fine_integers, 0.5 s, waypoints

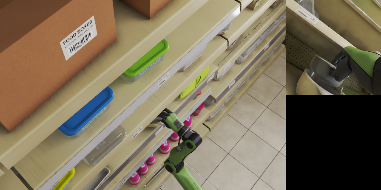R 413 -533 117, 70 -54 -46, 37 -28 89, 5, tips 17 36 123, 22 57 125, 9 55 125, -12 61 121. Camera 411 221 1579, 6 -51 -86, -99 -10 -1
41281,-53268,11716,18844,9317,5594,509,1685,3569,12312,2172,5680,12457,879,5476,12486,-1201,6124,12102

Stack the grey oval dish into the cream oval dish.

40948,-53350,12234,18624,9043,5581,0,1984,7313,10291,1934,3436,11360,483,3976,11487,-1139,5453,11874
